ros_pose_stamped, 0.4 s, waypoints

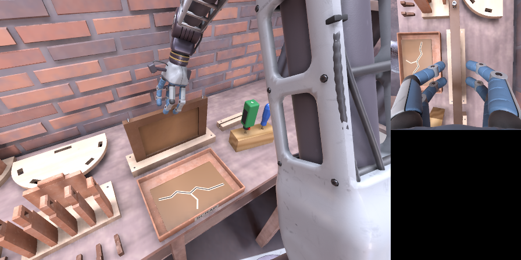R 816 160 237, -11 32 -94, 95 31 -1, 39, tips 18 -28 146, 18 27 147, -18 28 146, -18 -27 146. Base. Head -12 41. Camera 289 173 581, 74 -16 -66, -21 -98 0
pose: {position: {x: 0.8159, y: 0.1603, z: 0.2373}, orientation: {x: -0.577, y: -0.798, z: -0.099, w: 0.143}}
gripper: {position: 0.0389}
thumb: {thumb_x: 0.0185, thumb_y: -0.0275, thumb_z: 0.1463}
index: {index_x: 0.0184, index_y: 0.0273, index_z: 0.1467}
middle: {middle_x: -0.0184, middle_y: 0.0276, middle_z: 0.1461}
ring: {ring_x: -0.0184, ring_y: -0.0272, ring_z: 0.1463}
base: {forward: 0.0000, left: 0.0000, turn_left: 0.000}
head: {pan: -0.208, tilt: 0.720}

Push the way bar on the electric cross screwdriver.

pose: {position: {x: 0.8116, y: 0.1238, z: 0.2669}, orientation: {x: -0.590, y: -0.798, z: -0.064, w: 0.102}}
gripper: {position: 0.0673}
thumb: {thumb_x: 0.0185, thumb_y: -0.0426, thumb_z: 0.1463}
index: {index_x: 0.0184, index_y: 0.0428, index_z: 0.1468}
middle: {middle_x: -0.0184, middle_y: 0.0431, middle_z: 0.1461}
ring: {ring_x: -0.0184, ring_y: -0.0427, ring_z: 0.1463}
base: {forward: -0.0001, left: 0.0003, turn_left: 0.000}
head: {pan: -0.206, tilt: 0.719}
